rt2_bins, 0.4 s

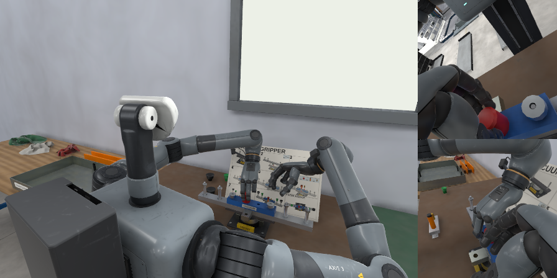R 496 -148 231, -53 31 -79, 51 86 0, 35, tips 17 21 124, 26 73 125, 6 73 125, -13 40 67. L 534 -9 136, -1 -4 -100, 93 37 -2, 25, tips 18 -25 123, 25 -68 125, 6 -66 125, -13 -42 57. Base. Camera -212 -370 648, 76 56 -31, 59 -81 -1

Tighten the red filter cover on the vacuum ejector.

0 128 128 128 128 128 128 162 128 128 128 128 128 128 128 128 128 128 128 128 128 128 128 127 125 81 228 128 128 128 128 128 128 128 128 128 128 128 128 128 128 128
